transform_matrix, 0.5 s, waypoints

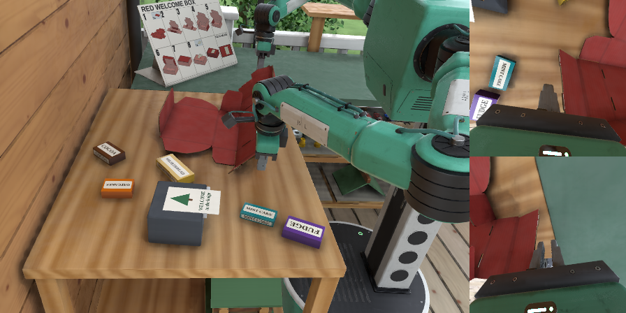R 435 -334 82, 2 19 -98, -1 -98 -19, 15. L 461 248 81, 0 -21 -98, -5 -98 21, 0. Base. Camera 571 1011 605, -5 -83 -55, -100 0 8
right matrix: 1.000 -0.010 0.025 0.435 -0.014 -0.983 0.186 -0.334 0.023 -0.186 -0.982 0.082; gripper: 0.015
left matrix: 0.999 -0.047 -0.004 0.461 -0.047 -0.977 -0.210 0.248 0.006 0.210 -0.978 0.081; gripper: 0.000
base: 0.000 0.000 0.000

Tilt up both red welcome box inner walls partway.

right matrix: 0.778 0.627 0.031 0.438 0.609 -0.767 0.203 -0.270 0.151 -0.139 -0.979 0.124; gripper: 0.057
left matrix: 0.999 -0.045 -0.009 0.478 -0.046 -0.927 -0.372 0.226 0.008 0.372 -0.928 0.101
